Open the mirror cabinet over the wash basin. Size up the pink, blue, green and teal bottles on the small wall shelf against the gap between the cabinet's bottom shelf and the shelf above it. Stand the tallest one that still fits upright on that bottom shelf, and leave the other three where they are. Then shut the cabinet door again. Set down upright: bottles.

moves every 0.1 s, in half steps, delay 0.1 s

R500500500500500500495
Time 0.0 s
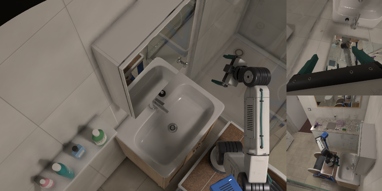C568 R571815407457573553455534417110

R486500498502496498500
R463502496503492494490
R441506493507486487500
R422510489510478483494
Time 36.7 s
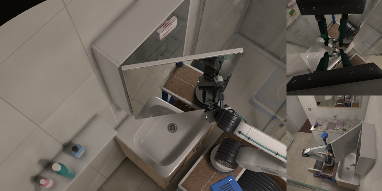C568 R564858377482581556595500530036

R490500549504486502500
R488500552504486502500
R486500554504486502500
R482500558504484502500
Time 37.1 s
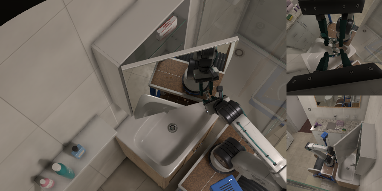C568 R563857388475579556591501540036

R479500563504482502500
R475500567506480501500
R470500572506478501500
R464500577506476501500
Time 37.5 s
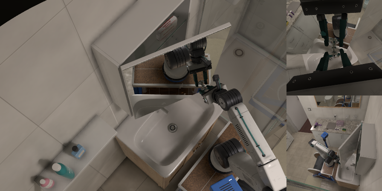C568 R558857402465577554584501554036

R457500579506474503500
R451500580506474503500
R450500572504474504500
R453500564504476504500
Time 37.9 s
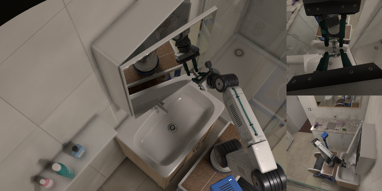C568 R549857419453574548571500570036

R458500551504480504500
R463500542504484504500
R469500532502488502500
R476500523502492500500
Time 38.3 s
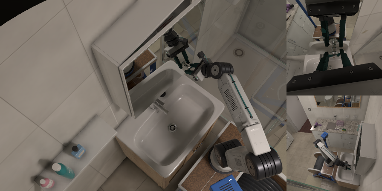C568 R541857430444572542560501580035

R482500516502494502500
R483500514502494502500
R485500512502496500500
R487500510502496500500
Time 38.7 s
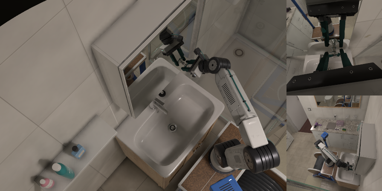C568 R537857434441571539556501583035

hold
hold
R500500500500500500500
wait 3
R498500500500500500516
hold
hold
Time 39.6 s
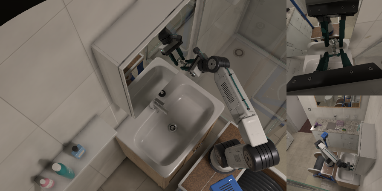C568 R536857435441571538555500583035

hold
hold
R500500500
R502498498
R511484493
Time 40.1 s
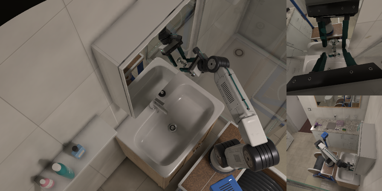C568 R536857435441571538555500584051

R522470485502500500500
R536456478
R543448473500500500529
R545444471
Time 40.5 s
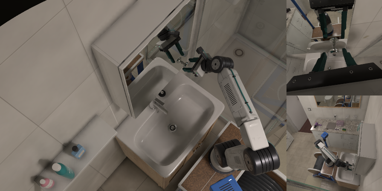C568 R541851432441571539555500584051

R543448471500500500540
R539452473500500500540
R534460478500500500520
R526468483
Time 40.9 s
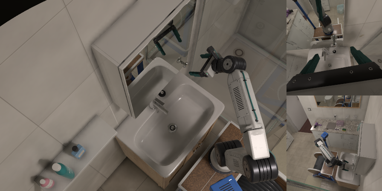C568 R549841426441571539555500583100

R521474486
R511486493
hold
hold
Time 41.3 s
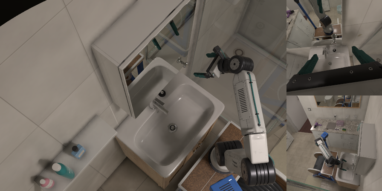C568 R555834422441571539555500583110

R500500500
hold
hold
hold
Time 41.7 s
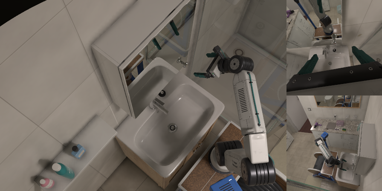C568 R555834422441571539555500583110

hold
hold
hold
hold
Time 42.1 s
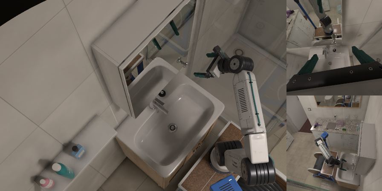C568 R555834422441571539555500583110

done
